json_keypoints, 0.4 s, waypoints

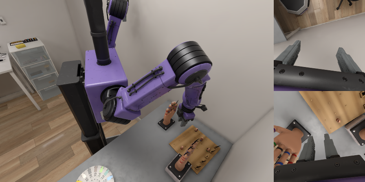R 435 -215 173, 0 0 -100, -11 -99 0, 27. L 250 500 597, 0 0 -100, 0 100 0, 94. Base. Camera 45 -566 816, 22 72 -66, 96 -28 1
{"right": {"points": [435.9, -214.8, 293.0, 438.0, -191.2, 173.0, 432.9, -238.0, 172.9]}, "left": {"points": [249.6, 500.3, 717.5, 249.7, 557.2, 597.4, 249.6, 443.2, 597.5]}, "base": [0.0, 0.0, 0.000]}

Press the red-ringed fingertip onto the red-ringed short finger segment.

{"right": {"points": [427.4, -301.3, 189.6, 435.2, -279.7, 69.5, 418.4, -323.7, 69.7]}, "left": {"points": [249.7, 499.8, 717.5, 249.7, 556.8, 597.5, 249.7, 442.8, 597.5]}}
